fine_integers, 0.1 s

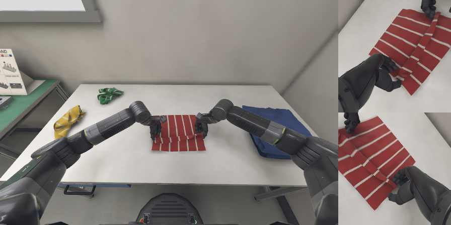R 451 -180 833, -37 0 -93, 88 33 -35, 38, tips 15 20 124, 21 73 125, 4 73 125, -12 73 121, -28 75 109. L 438 74 834, -37 0 -93, -87 35 34, 37, tips 15 -21 125, 21 -72 126, 4 -73 125, -12 -73 121, -27 -75 109. Base. Head 0 47. Camera 79 -1 1425, 67 0 -74, 0 -100 0
45100,-17995,83321,-16268,-23002,3110,3771,1504,2023,12409,2092,7275,12495,413,7314,12500,-1209,7280,12118,-2770,7534,10877,43806,7421,83365,16096,-23168,-3101,3671,1503,-2082,12459,2111,-7235,12550,394,-7270,12545,-1246,-7310,12140,-2716,-7479,10936,0,0,0,-2,8210

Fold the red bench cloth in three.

45148,-17975,83395,-16845,-23814,2267,3652,1498,2026,12414,2091,7270,12491,411,7272,12502,-1206,7296,12114,-2763,7547,10873,43952,7356,83401,16637,-23976,-2148,3641,1536,-2146,12431,2106,-7211,12546,398,-7279,12542,-1234,-7334,12119,-2706,-7504,10934,1,12,3,-5,8209
